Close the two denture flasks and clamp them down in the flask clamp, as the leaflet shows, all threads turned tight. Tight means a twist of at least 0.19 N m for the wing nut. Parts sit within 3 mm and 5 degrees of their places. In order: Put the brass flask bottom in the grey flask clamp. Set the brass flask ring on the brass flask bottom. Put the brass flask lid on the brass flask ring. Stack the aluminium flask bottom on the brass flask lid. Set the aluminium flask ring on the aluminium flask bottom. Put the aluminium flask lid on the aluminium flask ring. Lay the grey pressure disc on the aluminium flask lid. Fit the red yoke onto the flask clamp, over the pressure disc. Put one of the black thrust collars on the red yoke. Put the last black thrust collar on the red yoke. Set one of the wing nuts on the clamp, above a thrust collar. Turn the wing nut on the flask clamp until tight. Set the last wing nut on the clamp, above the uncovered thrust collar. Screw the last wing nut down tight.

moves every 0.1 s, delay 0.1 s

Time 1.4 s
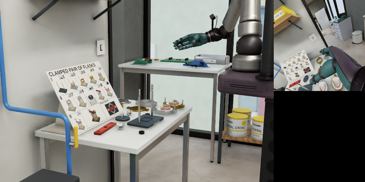C513 R565537710425541448441496581096t515488623i521606624m504606625r487607622l472604602e635452662

hold
Rm500498500
Ri498500500m500481499r500489501l500498501
Ri496500500m500456485r500458494l502476507
Ri495500500m502445462r502437467l506446496
Rm502458456r503449447l507439468
Ri498500500m502482469r502476456l505461455
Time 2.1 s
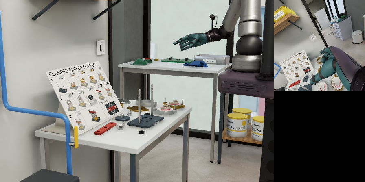C513 R565537710425541448441496581076t515488623i517605624m505553600r488551603l476563606e635452662

Rr501496479l501489465
Rm500499494l500501483
Rm500500495r500500498
R499505500502498498500r500501496l501500497
R498512500506495495500
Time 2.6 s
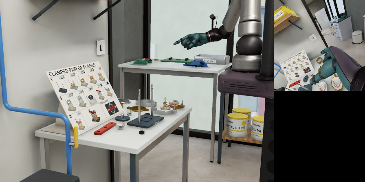C513 R565537710425541448441496581072t515488623i516605624m506544575r490539569l478539561e635452662

R496521501510492492500r500500498
R495528501513489489500r500500499
R494532502514488488500
R493533501515487487500
R493534501515487487500
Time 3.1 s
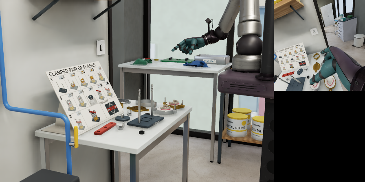C513 R564547711438557446431493572072t515488623i516605624m506544574r490540566l479539560e634454667

R493534501516487487500
R493534500516487487500
R493534500516487487500
R493534500515487487500
R493534500515487487500
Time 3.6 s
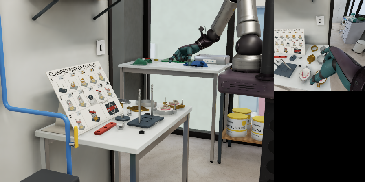C513 R561562712461578451417494556072t515488623i516605624m506544574r490540566l479539560e630457674

R493534500516487488500
R493534499518487491500
R494534498519487493500
R494534498520487495500
R495534498519487495500
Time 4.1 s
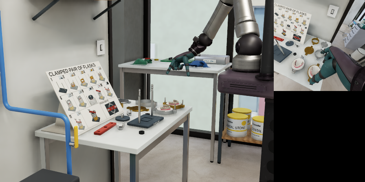C513 R559577712481592466408495539072t515488623i516605624m506544574r490540566l479539560e626460680

R495535498519486495500
R495535498519486495500
R494535498520486495500
R495535499520487495500
R495536498520487495500
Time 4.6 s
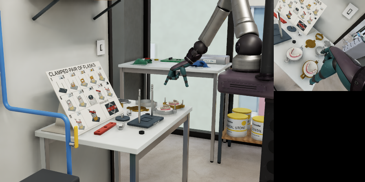C513 R557592713493599489402495519072t515488623i516605624m506544574r490540566l479539560e625466689

R496534498518488495500
R497529497516489496500e555561547
R498519499512492498500e549554536
Re532536521
Re514517508
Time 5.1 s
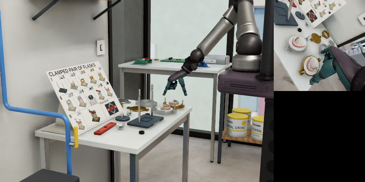C513 R556604713499599511400499503072t515488623i516605624m506544574r490540566l479539560e640485705

R500500500501499500500e505506502
Re502502501
hold
hold
R500508499
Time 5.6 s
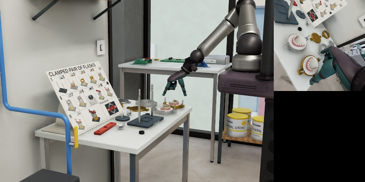C513 R555604714499599512400499501072t515488623i516605624m506544574r490540566l479539560e644489707

R499516499
R499524498
R499527498
R499526498
R500524499
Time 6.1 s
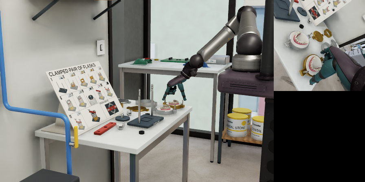C513 R555612713499599512400499501072t515488623i516605624m506544574r490540566l479539560e648499712

R500518499
R500512499
R501506499
hold
hold
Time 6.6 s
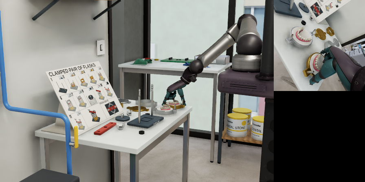C513 R555618713499599512400499501072t515488623i516605624m506544574r490540566l479539560e650509715

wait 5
R501499498
hold
hold
R500499499
hold
Rt500505501i500495501
Rt500504501
Rt500514503i500486503m500500498r500500498l500500498
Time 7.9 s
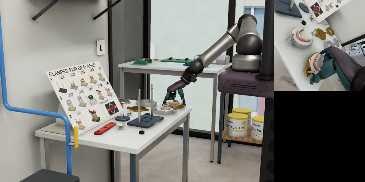C513 R555618713499599512400499502067t515490624i516602625m506544574r490540566l479539560e650510715

Rt500507501i500494501m501500500r500500499l500500499
Rt500509502i500490502m500500499
Rt500518502i500481502m500500497r500501498l500500498
Rt501528502i501471502r500500497
Rm500500497l501500497
R501498499i501473501m500500497r500500497
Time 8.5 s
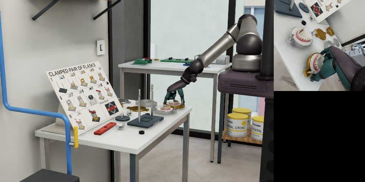C513 R555618713499599512400499502059t515496625i515596626m506544571r490540564l479539557e650510715

R501493499m500500497r500500497l501501498e501493498
R500486499m500500497l500501498e497483495
R500479499m500500497r500500497l500500498e494473492
R500474499t500528502m500500497l500500498e490464488
R500466498e486452482
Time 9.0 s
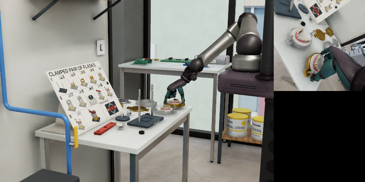C513 R555615713499599512400499502059t516496625i515596626m506544567r490540560l479540554e650506714

R499459494m500501497r500501498l500501498e482443475
R498456479500499500500e490451475
R497461461e502470482
R497475443500498499500t500528501r499501499l500501499e514504499
R496488434e515530513
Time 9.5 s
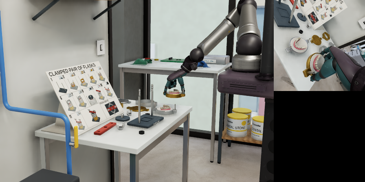C513 R554601708499599512400499501059t515496625i515596626m506545563r490541557l478541552e646488706

R495499430500498500500
R494503429r500502499
R494505428e478551526
R493505428500499501500e462550524
R491506429500498500500e446549521
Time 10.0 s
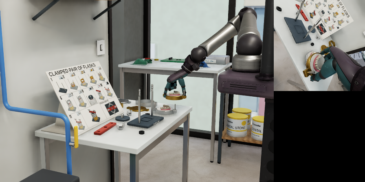C513 R552599681499599512400499499059t515496625i515596626m506545563r490543556l478542551e648504713

R487506430500498500500e430544516
R482507432500498500500e417542508
R478506436e411539498
R477505444500498500500
R476504454
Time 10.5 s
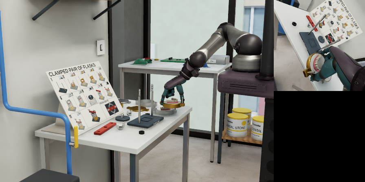C513 R545603653499599512400499497059t515496625i515596626m506545563r490543556l478542551e620522720

R470504460e434518481
R462505464500499500500e438517478
R456504475500499501500e451512480
R454504489500498501500e467505484
R455503505e485501493
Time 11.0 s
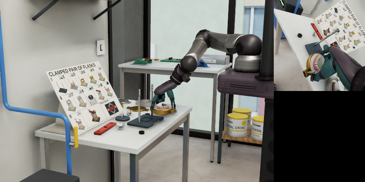C513 R531605637499599512400500495059t515496625i515596626m506545563r490543556l478542551e593530714

R459504514e494501497
R468508516
R478512512
R489511507
hold
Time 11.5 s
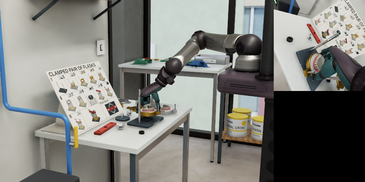C513 R515608641498599512400499494059t515496625i515596626m506545563r490543556l478542551e588531712

Rt499527501
hold
hold
hold
hold
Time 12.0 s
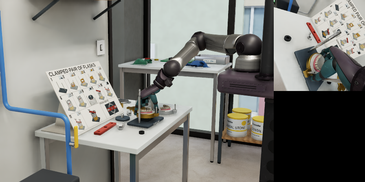C513 R514610642498599512400499494059t514496625i515596626m506545563r490543556l478542551e588532712

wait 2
R501501501
R500503501501500501500
R500506501
R500507500
R501507500
R501506500e500507500
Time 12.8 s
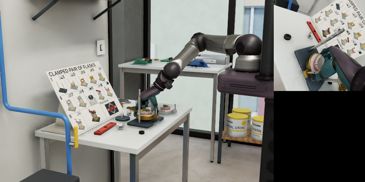C513 R514613642497599513400498494059t514496625i515596626m506545563r490543556l478542551e588534711

R501504500e501505501
Re500504500
hold
hold
Rt501528502i501474501
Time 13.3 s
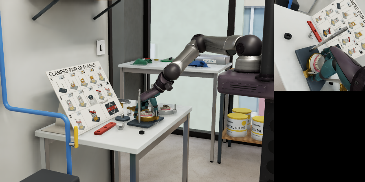C513 R514614642497599513400498494059t514496625i515596626m506545563r490543556l478542551e588535711

hold
Rt501514502i501487502
Rt500501500i500499500
R501500501t500498500i500502500
R501499500t500496500i500503500
Rt500495499i500506499m500499503r500499502l500499501
R501497500t501495499i500507498m500499507r500497503l501497503
R501491500500501500500i500505498m500498507r500499505l501498505
R501480500499502500500m500499507r500499503e503488502
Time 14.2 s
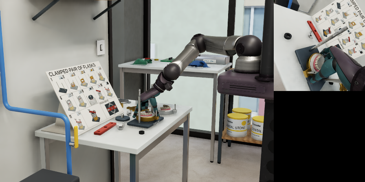C513 R514614642497599513400498494069t514490624i515603625m506544566r490542557l478540552e588535711

R495471504497506500500t500499500m500500505r500501505l500500502e504486502
R483466510494511500500r500499505l500501503e504487502
R472471517492516500500r500499505e500492499
R467480521492517501500m500500501l500500503e499500499
R468489526491519501500
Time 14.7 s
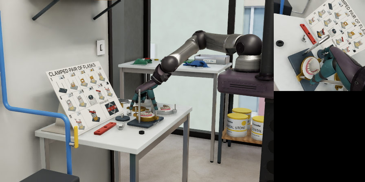C513 R510604645498600508400498504072t515487623i515606623m506543574r490540565l478540557e589531712

R471496534491520503500
R477500542490522504500e514514508
R483502548490522505500e522518511
R490503553490523506500e527519512
R496505556490523506500e532519513
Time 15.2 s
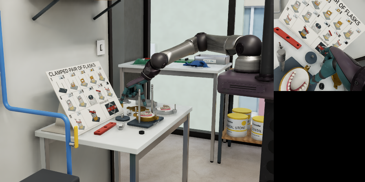C513 R498602658495600496405497532072t515487623i515606623m506543574r490540566l478539559e592534713

R500506558490523506500e534520512
R502506559491523506500e534519511
R502506559491523507500e533519509
R501506559491523507500e529520506
R498506556491523507500e524520504
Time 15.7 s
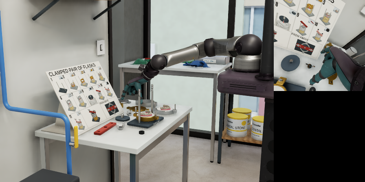C513 R497604681484598485421496561072t515487623i515606623m506543574r490540566l478539559e605542718

R494506554492523507500e516521501
R488506550492523508500e507522498
R482506546493523509500e499521496
R474506541493523509500e489521493
R467506535494523510500e477522489
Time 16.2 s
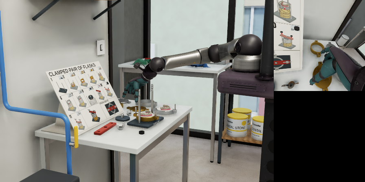C513 R494607703468593482445497583072t515487623i515606623m506543574r490540566l478539559e612550718

R460506531495523510500e468520486
R456506528496523510500e461520482
R457506524497522510500
R463504519497519508500
R474503513498513506500
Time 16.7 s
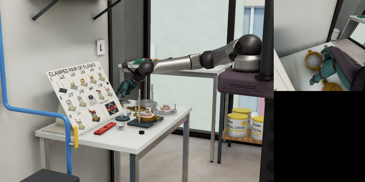C513 R478609717451586488474499597072t515487623i515606623m506543574r490540566l478539559e600558713

R486500507
R495500503500503502500
hold
hold
hold
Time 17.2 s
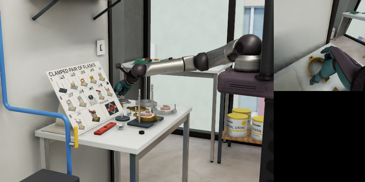C513 R471610721445583493486499599072t515487623i515606623m506543574r490540566l478539559e593560710

R501499499
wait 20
R501506499
R501513499
R501519499
R501519499
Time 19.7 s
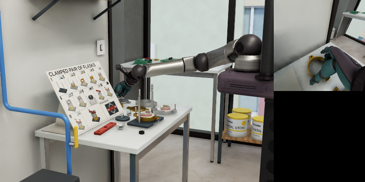C513 R471613720445583493486499599072t515487623i515606623m506543574r490540566l478539559e593560710

R501515500e498512495
R501511500e499509496
hold
R501502500501500501500
hold
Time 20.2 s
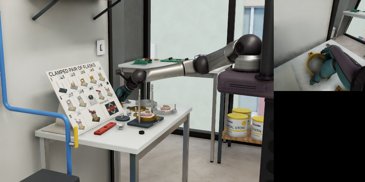C513 R471618720445583493486499599072t515487623i515606623m506543574r490540566l478539559e593564708

hold
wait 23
Rt501507501i500489502
Rt501503501i500490503
Rt500513503i500481503m500500498r500500498l501500499
Rt500505501i500494501m500501500r500500499l501500500
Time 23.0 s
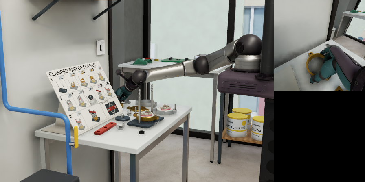C513 R471618721444583493486498599064t515492624i515599625m506543574r490540566l478539559e593564708

Rt500515502i500486501m500500498r500500498l501500499
Rt500526502i501477501m500500497r500500497l500500497
Rt500529502i501472500
Rt500526501m500500497r500500497
R501498500t501524501i501475500m500500497r500500497l501501498
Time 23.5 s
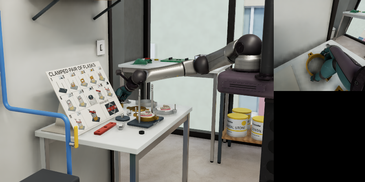C513 R471618720444583493486498599058t515496625i515595626m506544570r490540562l479539556e593564708

R501492500t501523502i501476501m500500497l501501498
R501485500t501522502i501478501m500500497r500500497l501501498
R500478500t501520502i501479501m500500497l500500498
R501475499i501480501m500500497r500501497l500500498
R503470498m500500497
R507464495500501500500t501520502m500501498l500501499e503488506
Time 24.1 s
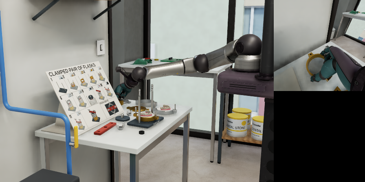C513 R471613721444583493486498599059t514495625i514595625m506544565r490540558l479540553e593561709

R516457487
R525456478t502519502m500501499r499501499l500501499
R532460473
R534468471e518490510
R534474471500501500500t501519502r500502499e517494508
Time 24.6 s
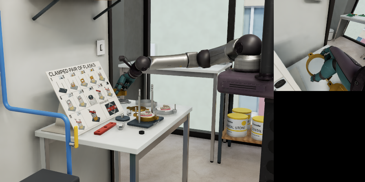C513 R477598715444583494487498599059t515495625i514595625m506545563r490541556l478542551e597555713

R534476468i502481501e515497506
R536474462t501518502
R537472456
R536470450e500489502
R533469446500501499500e492490500
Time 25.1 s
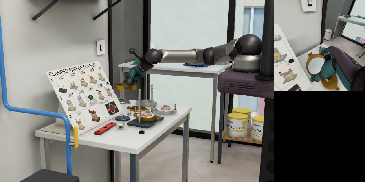C513 R490588701444583495488498599059t515495625i515595626m506545563r490543556l478542551e604553716

R530469443e483492496
R527469441
R525469440499501500500
R524469440t501517502i500482501e464467488
R524469440e462446487
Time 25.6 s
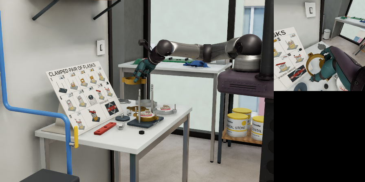C513 R502575678444583495489498599059t515495625i515595626m506545563r490543556l478542551e598548715

R524469440500501500500e461431483
R525472439e460425474
R524481439500501500500e460428467
R522504446500501500500e464437464
R518527456e467450462
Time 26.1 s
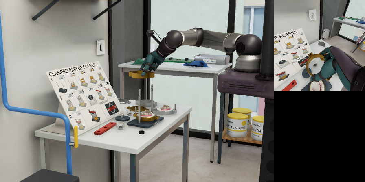C513 R510564654444583496490498600060t515495625i514595625m506545563r490543556l478542551e582524708

R512549473500501499500e472463465
R507560487e476476469
R503564497499501499500e479497478
R502561500499501500500
R502550501
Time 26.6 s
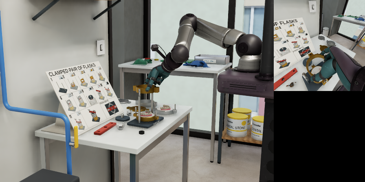C513 R514582642444583497492498600060t515495625i514595625m506545563r490543556l478542551e570510694

R503537500
R502520500
hold
hold
hold
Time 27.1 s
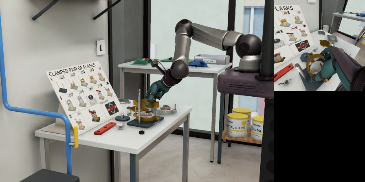C513 R515597642444583497492499600060t515495625i514595625m506545563r490543556l478542551e565517692

R502499501
R502502502500501501500
R502505504500502501500
R501507504
R501507503500501501500
